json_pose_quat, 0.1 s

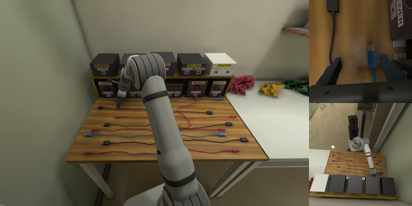R 702 103 796, 13 35 -93, 94 -35 0, 73. Base. Head -21 41. Camera 3 119 1359, 70 -27 -66, -36 -93 0
{"arm": {"position": [0.702, 0.103, 0.796], "rotation": [0.108, -0.805, -0.562, -0.157], "gripper": 0.073}, "base": [0.000, 0.000, 0.000], "head": [-0.371, 0.715]}

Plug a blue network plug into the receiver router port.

{"arm": {"rotation": [0.108, -0.803, -0.565, -0.156], "gripper": 0.033}}
